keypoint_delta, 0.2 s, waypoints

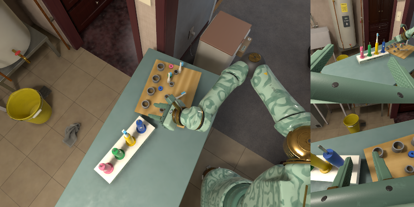R -26 783 269, -73 59 35, 43 -1 90, 40. L 23 573 -332, -51 7 86, 84 28 47, 110. Base. Camera 1781, -3 93 36, 100 3 0

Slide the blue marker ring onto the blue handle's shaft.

R530543590499500493495501495 L500500500 B500501500
